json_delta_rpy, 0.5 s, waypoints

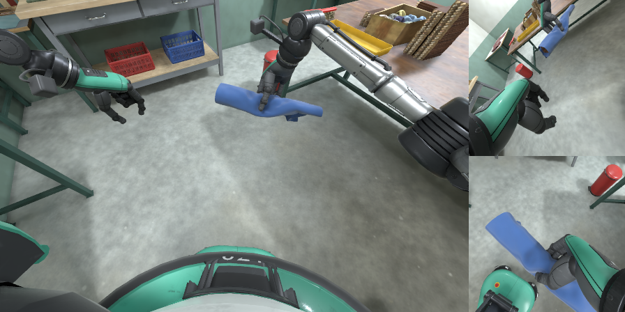R 551 -47 154, -52 23 -82, 85 13 -51, 23, tips 19 19 125, 21 61 127, 4 53 126, -12 53 121, -28 51 110. L 444 304 194, -1 -1 -100, -70 72 0, 20, tips 15 -22 124, 16 -72 125, 6 -43 74, -10 -41 66, -21 -39 60. Base. Head 4 52. Camera 110 6 526, 55 4 -83, 6 -100 0

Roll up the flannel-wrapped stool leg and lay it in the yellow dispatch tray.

{"right": {"position": {"x": 0.9, "y": -0.2, "z": -0.1}, "rotation": {"roll": 0.1, "pitch": 0.0, "yaw": 0.0}, "grip": 0.09, "thumb": {"thumb_x": -2.0, "thumb_y": 22.5, "thumb_z": -4.8}, "index": {"index_x": -0.6, "index_y": -14.5, "index_z": -4.7}, "middle": {"middle_x": 0.3, "middle_y": -5.5, "middle_z": -2.5}, "ring": {"ring_x": 0.1, "ring_y": -0.6, "ring_z": -0.3}, "little": {"little_x": 0.3, "little_y": -1.9, "little_z": -0.7}}, "left": {"position": {"x": 0.0, "y": -0.6, "z": 0.2}, "thumb": {"thumb_x": 0.0, "thumb_y": -0.1, "thumb_z": 0.0}, "index": {"index_x": -0.5, "index_y": 0.5, "index_z": -0.1}, "middle": {"middle_x": -0.1, "middle_y": -0.1, "middle_z": -0.1}, "ring": {"ring_x": 0.0, "ring_y": 0.0, "ring_z": 0.2}, "little": {"little_x": 0.6, "little_y": -0.6, "little_z": -1.6}}, "base": {"forward": 17.3, "left": -4.2, "turn_left": -0.3}}
